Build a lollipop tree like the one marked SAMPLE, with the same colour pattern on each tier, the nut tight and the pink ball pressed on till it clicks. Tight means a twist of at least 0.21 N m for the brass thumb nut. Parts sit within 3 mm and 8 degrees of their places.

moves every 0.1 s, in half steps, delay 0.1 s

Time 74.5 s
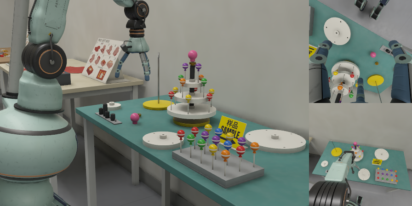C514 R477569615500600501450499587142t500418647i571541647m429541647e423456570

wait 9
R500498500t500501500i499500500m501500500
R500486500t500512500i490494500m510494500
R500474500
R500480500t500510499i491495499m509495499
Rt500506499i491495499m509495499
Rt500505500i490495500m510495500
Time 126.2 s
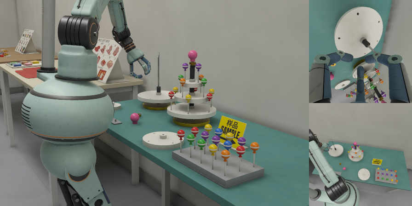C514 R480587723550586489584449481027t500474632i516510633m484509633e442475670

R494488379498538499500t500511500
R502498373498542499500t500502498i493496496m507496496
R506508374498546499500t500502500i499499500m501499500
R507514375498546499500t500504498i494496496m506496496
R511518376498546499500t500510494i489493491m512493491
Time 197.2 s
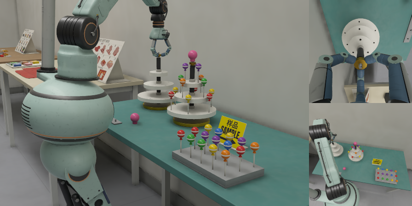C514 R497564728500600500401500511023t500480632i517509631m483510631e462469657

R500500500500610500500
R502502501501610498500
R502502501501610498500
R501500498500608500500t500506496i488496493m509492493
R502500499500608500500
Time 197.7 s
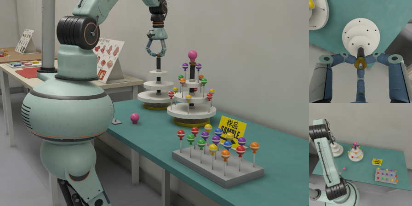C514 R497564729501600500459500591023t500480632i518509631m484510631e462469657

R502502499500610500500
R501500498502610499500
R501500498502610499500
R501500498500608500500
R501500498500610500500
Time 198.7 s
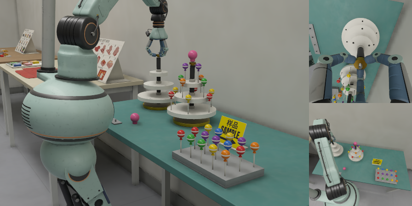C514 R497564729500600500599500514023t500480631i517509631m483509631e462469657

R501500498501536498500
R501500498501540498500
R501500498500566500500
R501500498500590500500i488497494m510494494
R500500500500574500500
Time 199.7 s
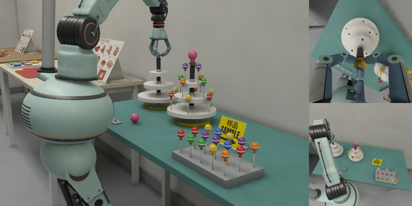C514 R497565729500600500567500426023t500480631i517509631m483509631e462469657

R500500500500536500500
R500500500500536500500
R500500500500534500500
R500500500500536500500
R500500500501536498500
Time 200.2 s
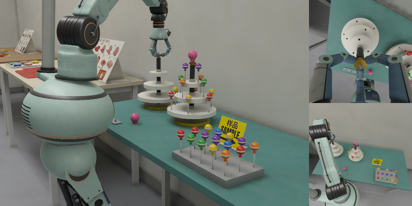C514 R497565729500600500538500408023t500480631i517509631m483509631e462469657

R500500500501540498500
R500500500500566500500
R500502500500586500500
R500500500501560498500
hold
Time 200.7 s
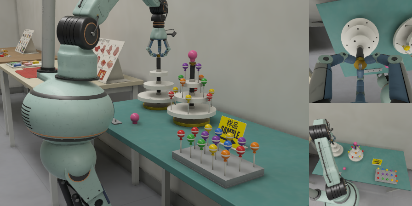C514 R497565728500600500484500401023t500480631i516509631m483509631e462469657

R500500500500504500500t500505497i491497495m509494494
hold
hold
R500502500500498500500t500504498i493498497m507496496
R500502500500494500500t500501499i498499499m503498499
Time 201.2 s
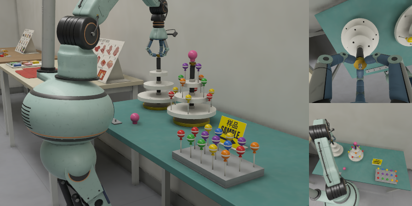C514 R497565728500600500474500403023t500480631i516509631m483509631e462469657

R500500500500488500500t500499500i501500500m499500500
R500500500500476500500t500497500i503502500m498502500
R500502500500440500500t500497500m498502500
R500502500499402502500
R500500500499386502500
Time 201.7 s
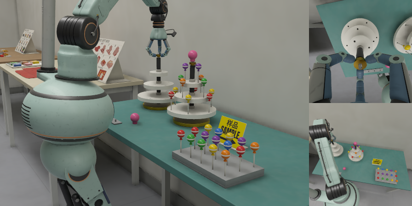C514 R497565728500600500500500400029t500477632i519511631m480510631e462469657

R500500500500384500500i501500500
R500500500500384500500i501501501m499501501
R500500500499384502500t500500501i502501501
R500500500499384502500
R500500500500382500500
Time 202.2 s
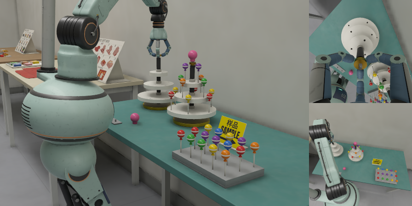C514 R497565728500600500589500454032t500475632i520512632m479512632e462469657

R500500500500382500500m499501500
R500500500498384501500
R500500500498386501500
R500500500499384502500
R500500500499382502500
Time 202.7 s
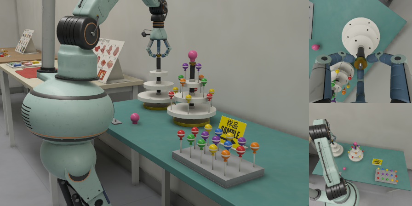C514 R497565728500600500580500559034t500476633i521512632m478513632e462469657

R502500501500382500500
R502500501500384500500
R500500500499384502500
R500500500498384501500
R500500500498384499500
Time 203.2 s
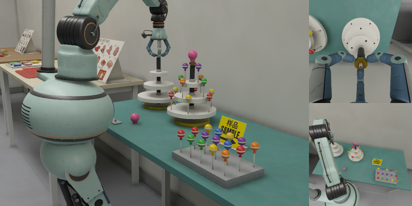C514 R497565728500600500482500598034t500476633i521512632m478513632e462469657

R500500500500382500500
R500500500499384502500
R500500500499384502500t500499500
R500500500500384500500
R500500500500384500500
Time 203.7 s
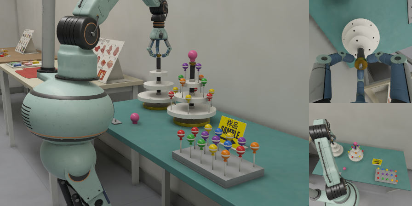C514 R497565729500600500404500527034t500475633i521512632m478513632e462469657

R498500499500384500500
R500500500500384500500
R500498500498392499500
R500500500498432499500
R499500502499478502500
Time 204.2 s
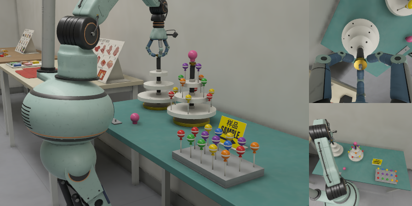C514 R497565728500600500431500427034t500475633i521512632m478513632e462469657

R500500500
R500500500500500500500
R500500500t500505500i496498500m504498500
R500500500500502500500
R500500500500506500500t500505500i496498500m504498500
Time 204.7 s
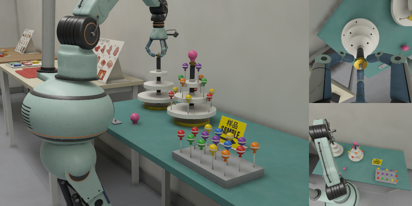C514 R497565729500600500439500421033t500476633i521512632m479512632e462469657

R500500500500506500500t500503500i496498500m500499500
R500500500500508500500t500500499i498499499m502498499
R500500500500516500500t500503497i494496496m507496496
R500502500500530500500t500505496i492495494m510494494
R500500500501564498500i492496495
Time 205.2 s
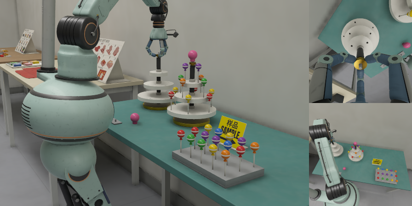C514 R497565729500600500432500426026t500479632i518510632m481511633e462469657

R502500501501598498500
R502500501502610501500i491497495
R502498499502614501500t500505497i490496494m509494494
R502498499501616498500t500506496i489495493m510494493
R501500498499618498500t500507496i488495493m511493493
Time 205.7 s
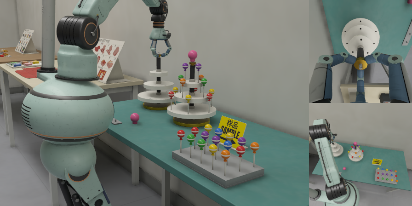C514 R497565729500600501400500503024t500480631i517509632m483510632e462469657

R501500498500614500500
R501498498502614501500t500506497
R501498498500616500500
R500500500500616500500
R500500500501616498500
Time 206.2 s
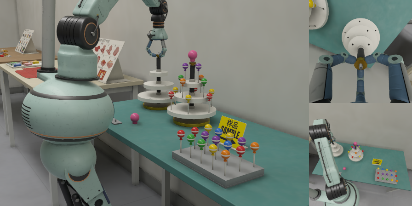C514 R497565728500600500459500591023t500481631i517510631m483510632e462469657

R501498498501614498500
R501498498500614500500
R501500498500616500500
R500500500501616498500
R500498500501614498500
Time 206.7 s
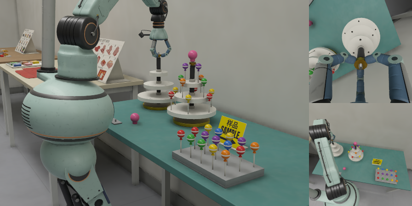C514 R497565728500600499563501578023t500481631i517509631m483510632e462469657

R500498500502614499500
R500500500502616499500
R500500500501616498500
R500500500500616500500
R500498500500614500500
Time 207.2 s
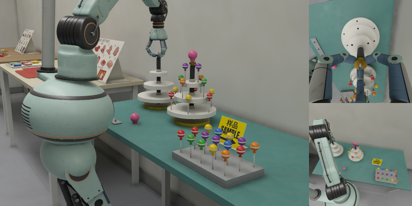C514 R497565728500600500598500479023t500480631i517509631m483509632e462469657

R500498500501616498500
R500500500501616498500
R500500500501616498500
R502500501501616498500
R502498501501606498500
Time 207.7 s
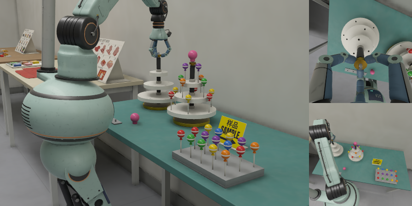C514 R497565729500600500526500403023t500480631i517509631m483509632e462469657

R500498500500566500500
hold
Rt500505497i490496494m509496494
Rt500503498i492497495m507497495
Rt500503499i494497497m506497497
R500500500500498500500t500501500i498499499m502499499
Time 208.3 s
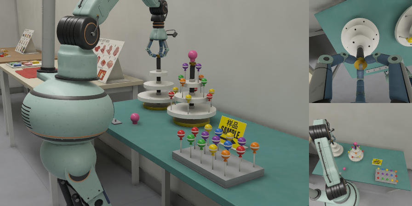C514 R497565729500600500475500403024t500480631i517509631m482510632e462469657

R500500500500494500500t500499500i501500500m499500500
R500500500500488500500t500497500i502501500m498501500
R500500500500476500500t500497500i502502500m498501500
R500500500500440500500
R500500500500402500500
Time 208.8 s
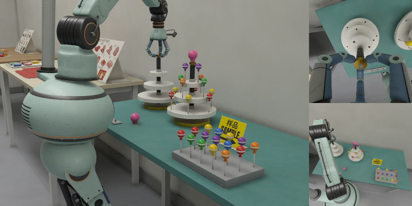C514 R497565729500600500485500401029t500477632i519511632m480511632e462469657

R501500498499388502500i501500500
R501500498499384502500t500499500i501500500m499501500
R500500500499382502500i501501500
R500500500500384500500
R500500500500384500500
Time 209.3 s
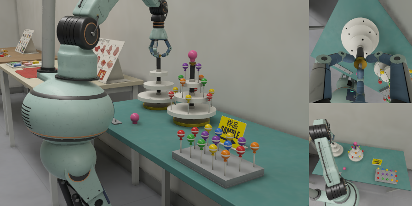C514 R497565728500600500577500436032t500476632i521512632m479512632e462469657

R500500500499384502500
R500500500499384502500
R502500501500384500500
R502500501498384499500
R500500500498384501500
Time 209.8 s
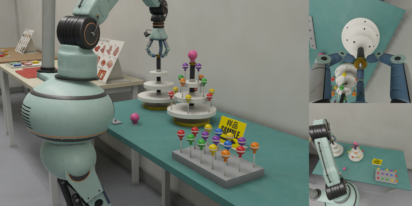C514 R497565728500600500591500541033t500476632i521513632m479512632e462469657

R500500500499384502500
R500500500499384502500
R500500500500384500500
R500500500500384500500
R500500500499384502500
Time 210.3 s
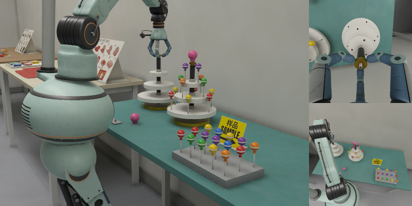C514 R497565728500600500504500600033t500476632i521513632m479512632e462469657

R500500500498384501500
R500500500500384500500
R500500500500384500500
R500500500500384500500
R500500500500384500500
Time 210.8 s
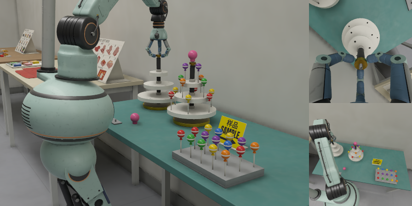C514 R497565728500600500412500548033t500476632i521513632m479512632e462469657

R500500500500382500500
R500500500498384501500
R499500502498384501500
R499500502500392500500
R500500500500432500500
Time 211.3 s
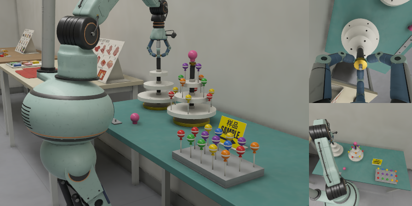C514 R497565729500600500418500443033t500476632i521513632m479512632e462469657

hold
hold
hold
R500500500500502500500t500505500i496498500m504498500
R500500500500504500500
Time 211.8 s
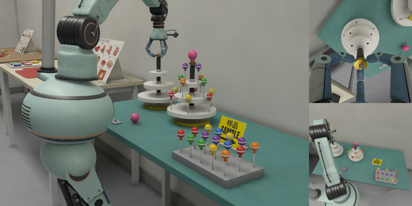C514 R497565729500600500439500421033t500476632i521512632m479512632e462469657

R500500500500506500500i496497500m504498500
R500500500500510500500t500498501i500499500m501500500
R500500500500516500500t500501499i496497497m505497497
R500500500500528500500t500506496i491495494m509494494
R500500500502564501500t500509495i487493492m512492492
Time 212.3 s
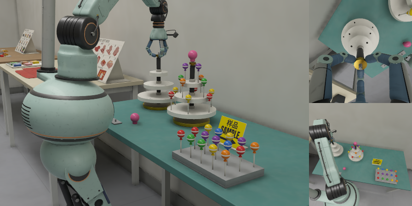C514 R497565728500600500430500428026t500479632i518510632m482511632e462469657

R502500501502598499500t500507496i488494493
R502500501501612498500
R502498501500614500500i489495493
R502498501500616500500
R502500501501616498500
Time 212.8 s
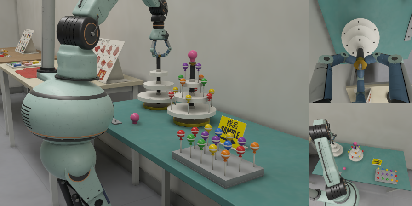C514 R497565728500600500401500515023t500481631i518509631m483510632e462469657

R502500501501614498500
R502498501500614500500
R502500501500616500500
R502500499500616500500
R502498499501616498500
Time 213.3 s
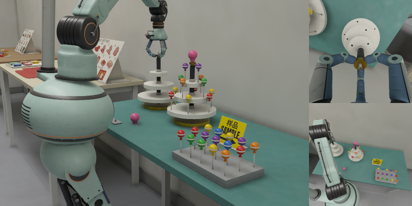C514 R497565729500600500469500595023t500481631i518509631m483510632e462469657

R502500499501616498500
R502500499502614501500
R502498499502614501500
R501498498501616498500
R501500498501616498500
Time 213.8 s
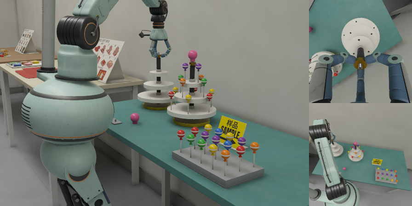C514 R497565729500600500571500571023t500480631i518509631m484510632e462469657

R501500498500616500500
R501498498500616500500
R501498498501616498500
R501500498501616498500
R499500498502616499500
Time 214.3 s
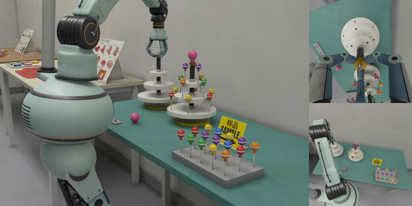C514 R497565729500600500595500469023t500480631i518509631m484510632e462469657

R498498499502616499500
R500498500500614500500
R500500500500616500500
R500500500501616498500
R500498500501606498500
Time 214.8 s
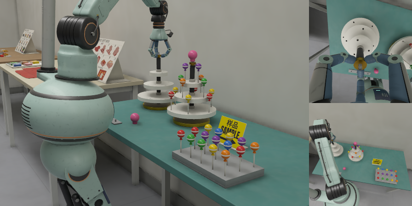C514 R497565728500600500515500401023t500480631i517509631m483510632e462469657

R500498500500566500500
R500498500500524500500
Rt500505497i490497495m508494494
Rt500504498i492498496m506495495
hold
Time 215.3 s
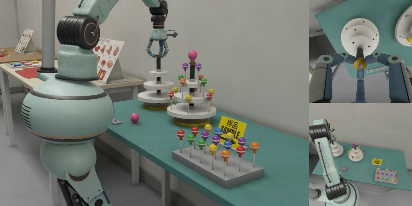C514 R497565728500600500474500403024t500480631i517509631m483510632e462469657

Rm507495495
R499500502500498500500t500502499i496498498m504497498
R499500502500496500500t500500499i500499500m501500500
R500500500500492500500t500498500i502501500m499501500
R500500500500484500500t500496500i503502500m497502500
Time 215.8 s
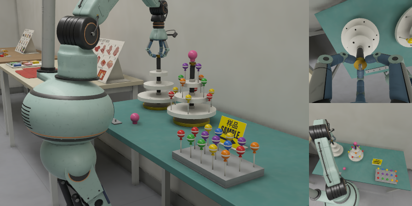C514 R497565728500600500477500403026t500479631i518510632m482511632e462469657

R500500500500458500500
R500500500500420500500
R500500500499394502500
R500500500498384501500t500499501m499500500
R500500500498384499500
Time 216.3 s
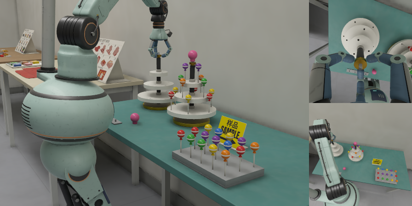C514 R497565729500600500542500409032t500476631i521512632m479512632e462469657

R498500499500386500500i501501501
R501500498499382502500
R501500498499382502500
R500500500499384502500
R500500500499384502500
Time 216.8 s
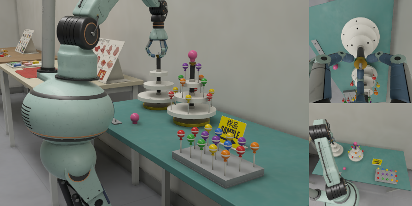C514 R497565728500600500600500498034t500475632i522512633m479512632e462469657

R500500500499384502500
R502500501500384500500
R502500501500384500500
R500500500498384501500
R500500500498384501500
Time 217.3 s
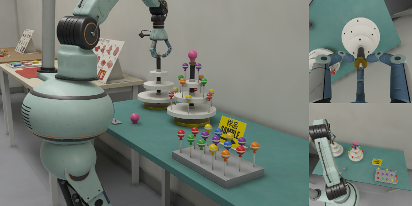C514 R497565728500600500547500588034t500475632i522512633m479512632e462469657

R500500500500384500500
R500500500500384500500
R500500500499384502500
R499500502499384502500
R500500500500384500500
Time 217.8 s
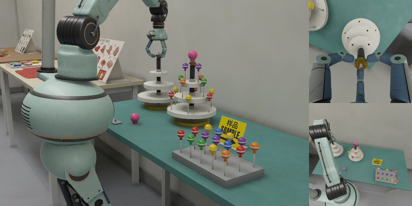C514 R497565728500600500441500581034t500475632i522512633m479512632e462469657

R500500500500384500500
R500500500498384499500
R500500500498384499500
R499500502499384502500
R500500500499384502500
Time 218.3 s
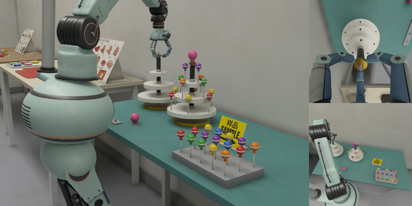C514 R497565729500600500401500483034t500475632i522513633m479512632e462469657

R500500500500386500500
R500500500500412500500
R500500500500456500500
hold
hold
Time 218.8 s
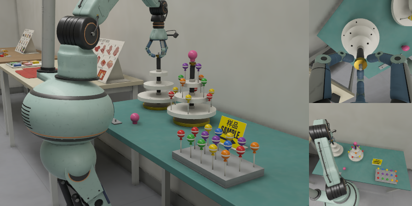C514 R497565729500600500439500421034t500475632i522512633m479512632e462469657

R500500500500504500500t500505500i495497500m504498500
R500500500500506500500
R500500500500506500500t500505500i495497500m504498500
R500500500500508500500t500499500i495497500m501500500
R500500500500516500500t500501498i495497497m504497497
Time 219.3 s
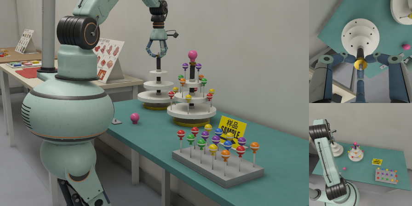C514 R497565729500600500436500423026t500479633i518510633m481511633e462469657

R500500500500530500500t500505496i491495493m509495494
R500500500500564500500t500505498i493497495m507495496
R499500502500596500500t500504498i492498495m507495496
R499500502501612498500t500505498i491497495m508494495
R500500500501614498500t500506497i489497493m509493494
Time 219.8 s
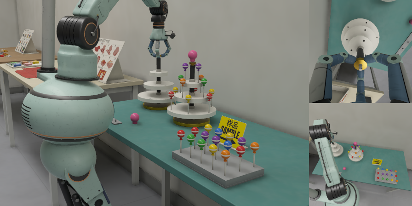C514 R497565728500600500404500472024t500480631i517508632m483511632e462469657

R502498501500614500500i488496492m510492493
R502500501500614500500t500507496m511492492
R502500501501616498500i488496492
R502498501501616498500
R502498501500614500500t500506497
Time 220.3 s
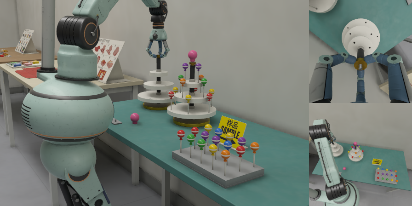C514 R497566728500600500431500573023t500481631i517508632m483511632e462469657

R502498501502616501500
R502498501502616499500
R502498499501614498500
R502498499500614500500i487497493m510491493
R502498499500616500500
